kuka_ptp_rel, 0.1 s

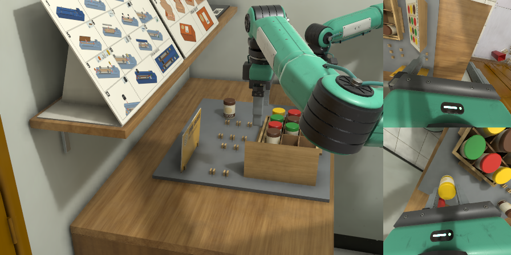R joints 112 80 -116 126 -90 84 -90, 431 -397 113, 0 0 -100, 71 71 0, 42. L joints 107 39 -89 105 -74 98 -112, 542 153 280, 0 0 -100, 0 100 0, 110. Torso joints 640. Base. Camera 425 1140 723, 25 -86 -44, -96 -27 -2

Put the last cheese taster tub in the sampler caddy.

R: PTP_REL {A1 1.68, A2 -2.65, A3 0.06, A4 0.29, A5 2.04, A6 0.28, A7 2.53}
R: GRIP(38.4)
L: PTP_REL {A1 0.07, A2 -0.03, A3 0.04, A4 -0.08, A5 0.08, A6 0.08, A7 -0.03}
SET_torso({t1 -1.0})
